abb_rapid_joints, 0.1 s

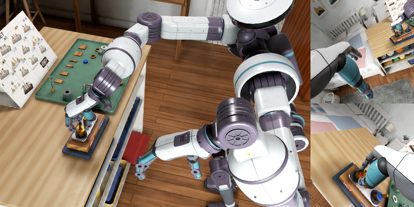R joints 123 -2 -89 77 55 -78 71, 797 307 945, 0 -1 -100, 98 19 0, 13, tips 16 35 153, 26 82 155, 9 55 87. L joints 15 78 72 104 87 -108 3, 451 679 1229, 1 0 -100, -100 0 -1, 119, tips 21 14 152, 30 -130 154, 6 -130 154. Torso joints 353. Camera 505 1172 1927, 0 -73 -68, -100 -6 6
T_ROB_R: MoveAbsJ [122.8,-2.0,-88.7,76.5,55.0,-78.1,70.8], vmax, fine, tool0;
T_ROB_R: g_MoveTo 13.3;
T_ROB_R: Set_thumb [16.4,34.8,153.4];
T_ROB_R: Set_index [26.1,81.9,154.6];
T_ROB_R: Set_middle [8.5,54.9,87.1];
T_ROB_L: MoveAbsJ [15.3,78.0,71.7,104.2,87.3,-107.6,3.1], vmax, fine, tool0;
T_ROB_L: g_MoveTo 119.0;
T_ROB_L: Set_thumb [21.4,13.5,151.9];
T_ROB_L: Set_index [29.9,-129.6,153.6];
T_ROB_L: Set_middle [5.8,-130.1,154.5];
Set_torso [352.5];

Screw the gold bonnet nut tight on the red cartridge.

T_ROB_R: MoveAbsJ [122.8,-2.1,-88.7,76.4,55.1,-78.1,70.8], vmax, fine, tool0;
T_ROB_R: g_MoveTo 12.7;
T_ROB_R: Set_thumb [21.3,33.4,153.4];
T_ROB_R: Set_index [22.8,84.4,154.6];
T_ROB_R: Set_middle [8.5,54.8,87.1];
